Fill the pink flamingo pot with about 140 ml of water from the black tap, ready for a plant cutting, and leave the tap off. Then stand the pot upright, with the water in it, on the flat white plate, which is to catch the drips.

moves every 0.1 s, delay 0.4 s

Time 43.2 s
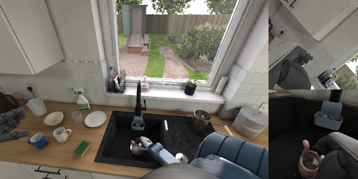C533 R505752390452588500501500600073t521519677i534615678m509612678r486558583l470558575e595666272 L378599333572510569569504428136t521515675i530352677m506351678r482350673l460353646e393664189

R477450501500505500500e478508497
R471452502500505500500
R466454502500505500500e473510508
R463457502500506501500e478509517
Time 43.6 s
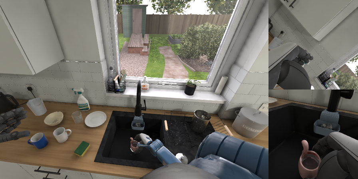C533 R502736390452588503505500600073t521519676i534615678m509612678r486560579l469560572e592668266 L378599333572510569569504428136t521515675i530352677m506351678r482350673l460353646e393664189

R461459502500506501500e483506527
R460461504500506500500e477507530
R458463508500506500500e475506538
R456467511500505500500e466506537
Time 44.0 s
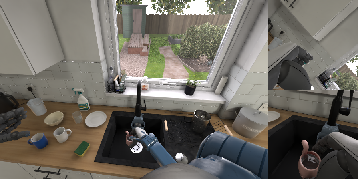C533 R490718391453588506513500599073t521519676i534615678m509612678r486560579l469560572e582672268 L378599334572510569569504428136t521515675i530352677m506351678r482350673l460353646e393664189

R455472516500505500500e465503542
R454478520500504501500e464501545
R456483525500504501500e462499544
R456488527500503500500e465495548
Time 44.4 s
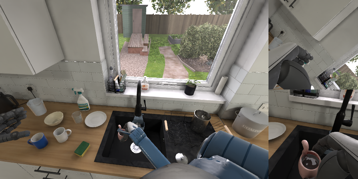C533 R473703394454588511523500597073t522519676i534615678m509612678r486560579l469560572e571674281 L378599333572510569569504428136t521515675i530352677m506351678r482350673l460353646e393664189

R457492529501503500500e464492545
R459496532501503500500e461491539
R459497532500503501500e465486543
R458497532501502501500e464484541
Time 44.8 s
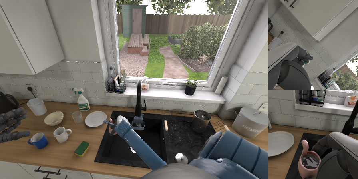C533 R454696403454588514529500596073t522519676i534615678m509612678r486560579l469560572e556674298 L379599333572510569569504428136t521515675i530352677m506351678r482350673l460353646e393664189

R459498533501502501500e465481541
R460499531501503501500e465479540
R464497530501503500500e464479533
R467498526501502500500e466479530
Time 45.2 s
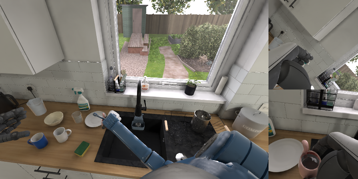C533 R437695417455588516534500594073t522519676i534615678m509612678r486560579l469560572e541669315 L379599333572510569569504428136t521515675i530352677m506351678r482350673l460353646e394664189

R471498522501502501500e473478529
R477498519501502501500e476480523
R482497515e481482520
R486497510e487484519
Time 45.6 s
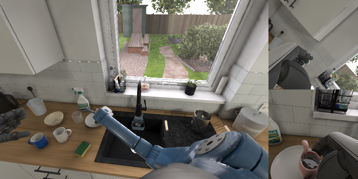C533 R420696430456588518537500593073t522519676i534615678m509612678r486560579l469560572e527660329 L379599333572510569569504428136t521515675i530352677m506351678r482350673l460353646e394664188

R494498505e493489513
Re496495506
hold
hold
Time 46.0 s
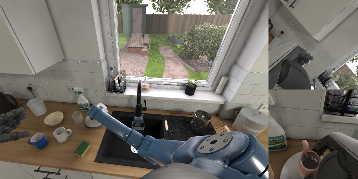C533 R411695438456588519539500592073t522519676i534615678m509612678r486560579l469560572e521653338 L379599333572510569569504428136t521515675i530352677m506351678r482350673l460353646e394664188

R501498499
hold
hold
R501498499500501500500
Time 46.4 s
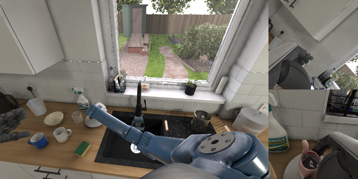C533 R409696439456588519539500592073t522519676i534615678m509612678r486560579l469560572e521652339 L379599333572510569569504428136t521515675i530352677m506351678r482350673l460353646e394664188

R502502499
R503510500
R505518500500500501500
R505521500
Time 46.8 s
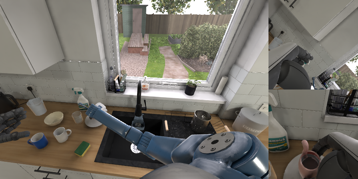C533 R409696439456588519539500592073t522519676i534615678m509612678r486560579l469560572e521652338 L379599333572510569569504428136t521515675i530352677m506351678r482350673l460353646e394664188

R505518500
R503512500501501501500
R502506499
R502504498
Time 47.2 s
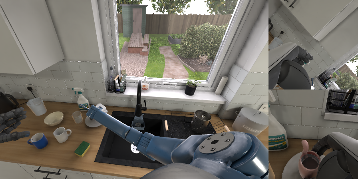C533 R410701439456588519540500592073t522519676i534615678m509612678r486560579l469560572e521654337 L379599333572510569569504428136t521515675i530352677m506351678r482350673l460353646e394664188

hold
hold
hold
hold
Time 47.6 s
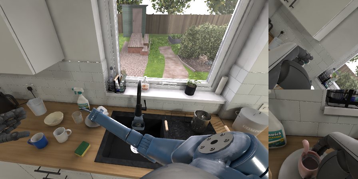C533 R411706440455587520540500591073t522519676i534615678m509611678r486560579l469560572e521654336 L379599333572510569569504428136t521515675i530352677m506351678r482350673l460353646e394664189

hold
hold
hold
hold
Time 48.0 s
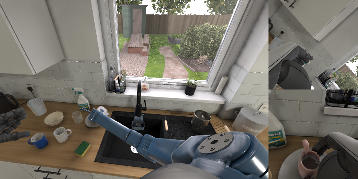C533 R411706440455587521541499591073t522519676i534615678m509611678r486560579l469560572e521654336 L379599333572510569569504428136t521515675i530352677m506351678r482350673l460353646e394664189

hold
hold
hold
hold
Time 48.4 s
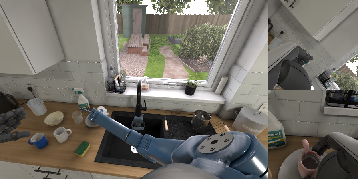C533 R411706440455587521541499591073t522519676i534615678m509611678r486560579l469560572e521654336 L379599333572510569569504428136t521515675i530352677m506351678r482350673l460353646e394664189

hold
hold
hold
hold
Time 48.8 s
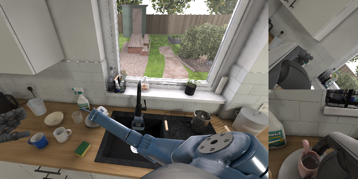C533 R411706440455587521541499591073t522519676i534615678m509611678r486560579l469560572e521654336 L379599333572510569569504428136t521515675i530352677m506351678r482350673l460353646e394664189

hold
hold
hold
hold
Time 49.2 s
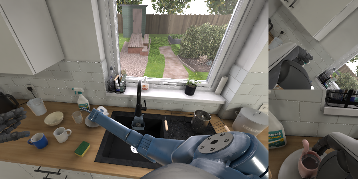C533 R411706440455587521541499591073t522519676i534615678m509611678r486560579l469560572e521654336 L379599333572510569569504428136t521515675i530352677m506351678r482350673l460353646e394664189

R501504499t500513499i498493500m500494498r500501500
Rt500506500i499497500m500497500
Rt500499500i500501500m500501500r500499500
Rr500499500
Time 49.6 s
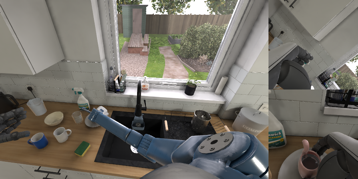C533 R411706440455587521541499591073t522519676i534615678m509611678r486560579l469560572e521654336 L379599333572510569569504428136t521515675i530352677m506351678r482350673l460353646e394664189

Rm500501500
Rt500499500i500501500m500501500
Rt500498500i500502500m500503500
R502498499t500494500i500506500m500507500r500499502l500499502
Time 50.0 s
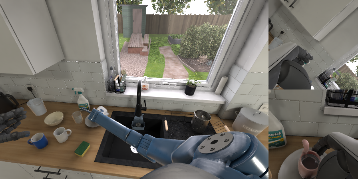C533 R411707440455587520541499591075t523517677i534616678m509612678r486560580l469560572e521654336 L379599333572510569569504428136t521515675i530352677m506351678r482350673l460353646e394664189

Rt499493500i500507500m500509500r500498506l500499504
Rt499495500i500504500m500507500r500499505l501497508
Rt499498500i499500500r500499509l501498505
Rl502496505
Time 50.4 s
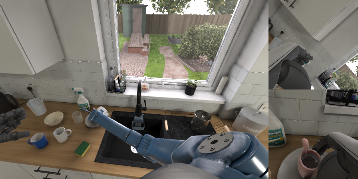C533 R411707439455587520541500591079t523516676i534618678m509614678r486560580l469560572e521654336 L379599333572510569569504428136t521515675i530352677m506351678r482350673l460353646e394664188

R501498499r500499506l501498504
R503492498t500497500i500503500m500504500
R505485496t500493500i500507500m500507500r500500503l500500502e503497505
R506479496l500501502e504497506
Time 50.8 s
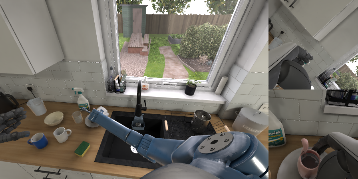C533 R411707439455587520541500591091t522510676i534623678m509622678r486557588l469557579e521654336 L379599333572510569569504428136t521515675i530352677m506351678r482350673l460353646e394664188

R506478497m500504500e503497506
R506473498
R507465497
R514460494
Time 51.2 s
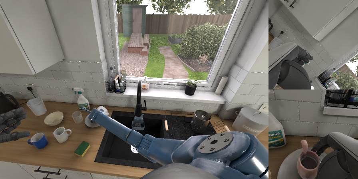C533 R412703439455587520541500591101t521505677i533628678m509627678r486557593l470555583e523655337 L379599333572510569569504428136t521515675i530352677m506351678r482350673l460353646e394664188

R523460490
R531465487e525501504
R535471485e529502503
R536478485e528503501
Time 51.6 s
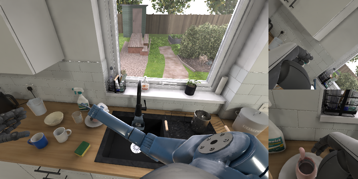C533 R414691437455587520541500591105t521503676i533629678m509630678r486557594l470556584e527654338 L379599333572510569569504428136t521515675i530352677m506351678r482350673l460353646e394664188

R532481486e524503499
R525484489e518501500
R520487492e514499501
R513492494
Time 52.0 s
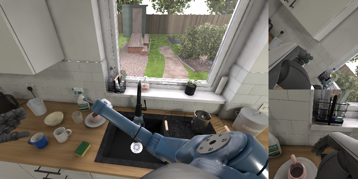C533 R427677432455587521541499591105t521503676i533629678m509630678r486557594l470556584e539656338 L379599333572509569569504428136t521515675i530352677m506351678r482350673l460353646e394664188

hold
hold
hold
hold
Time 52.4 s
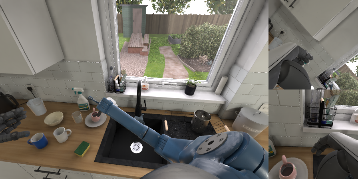C533 R436671428455587521541499591105t521503676i533629678m509630678r486557594l470556584e547657338 L379599333572510569569504428136t521515675i530352677m506351678r482350673l460353646e393664189

hold
hold
hold
hold
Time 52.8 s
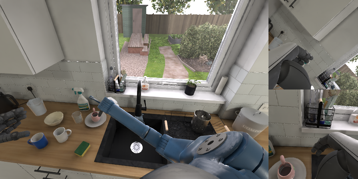C533 R437671428455587520540500591105t521503677i533629678m509630678r486557594l470556584e547657338 L379599333572510569569504428136t521515675i530352677m506351678r482350673l460353646e394664188

hold
hold
hold
hold
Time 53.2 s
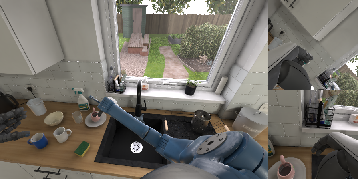C533 R437671428455587520540500591105t521503677i533629678m509630678r486557594l470556584e547657338 L379599333572510569569504428136t521515675i530352677m506351678r482350673l460353646e394664189

hold
hold
hold
hold
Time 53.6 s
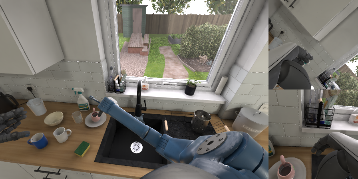C533 R437671428455587520540500591105t521503677i533629678m509630678r486557594l470556584e547657338 L379599333572510569569504428136t521515675i530352677m506351678r482350673l460353646e394664188

hold
hold
hold
hold
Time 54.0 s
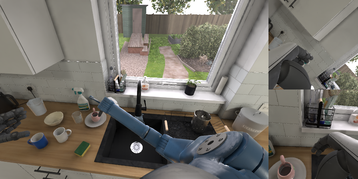C533 R437671428455587520540500591105t521503677i533629678m509630678r486557594l470556584e547657338 L379599333572510569569504428136t521515675i530352677m506351678r482350673l460353646e394664188

done
